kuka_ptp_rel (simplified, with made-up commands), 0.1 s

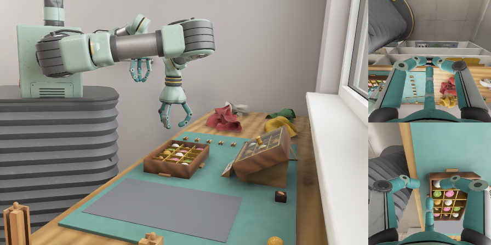R joints 101 21 -105 115 -112 90 -47, 409 -47 98, 0 0 -100, 39 -92 0, 44, tips 0 -30 133, 26 15 132, -26 15 133. L joints 102 70 -78 124 157 -135 13, 362 347 230, 0 0 -100, 8 100 0, 15, tips 0 15 147, 14 -8 147, -13 -8 147. Torso joints 320. Base. Camera 91 -1181 384, 30 93 -22, 95 -30 4

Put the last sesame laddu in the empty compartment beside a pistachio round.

R: PTP_REL {A1 0.36, A2 3.02, A3 -0.57, A4 2.71, A5 -0.61, A6 -0.08, A7 0.18}
R: GRIP(44.1)
L: GRIP(15.2)
